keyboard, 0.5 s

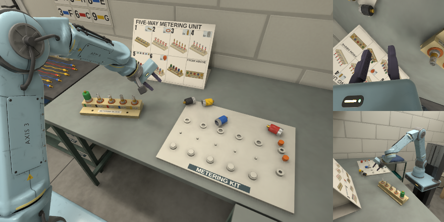R -86 462 610, 52 83 19, -72 55 -43, 36. Base. Camera 599, -4 70 71, 100 5 0

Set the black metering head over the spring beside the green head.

> d48 f7 s5 k19 q29 l12
